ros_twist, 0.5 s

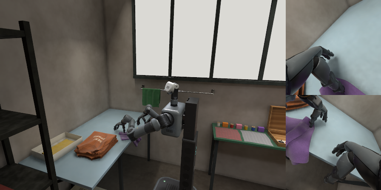R 476 -221 860, -15 11 -98, 99 0 -15, 80, tips 16 -2 124, 28 94 124, 6 95 125, -17 95 121. L 664 -43 825, 9 -1 -100, -98 18 -9, 96, tips 17 11 122, 29 -106 123, 6 -107 125, -18 -107 121. Base. Camera -263 1351 1680, 40 -88 -26, -91 -42 -1

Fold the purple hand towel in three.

right_twist: {linear: {x: 0.000, y: 0.000, z: 0.000}, angular: {x: 0.00, y: 0.00, z: 0.00}}
right_gripper: {position: 0.080}
right_thumb: {thumb_x: 0.000, thumb_y: 0.000, thumb_z: 0.000}
right_index: {index_x: 0.000, index_y: 0.000, index_z: 0.000}
right_middle: {middle_x: 0.000, middle_y: 0.000, middle_z: 0.000}
right_ring: {ring_x: 0.000, ring_y: 0.000, ring_z: 0.000}
left_twist: {linear: {x: 0.046, y: -0.013, z: 0.000}, angular: {x: 0.00, y: 0.00, z: 0.00}}
left_gripper: {position: 0.096}
left_thumb: {thumb_x: 0.000, thumb_y: 0.000, thumb_z: 0.000}
left_index: {index_x: 0.000, index_y: 0.000, index_z: 0.000}
left_middle: {middle_x: 0.000, middle_y: 0.000, middle_z: 0.000}
left_ring: {ring_x: 0.000, ring_y: 0.000, ring_z: 0.000}
cmd_vel: {linear: {x: 0.000, y: 0.000}, angular: {z: 0.000}}
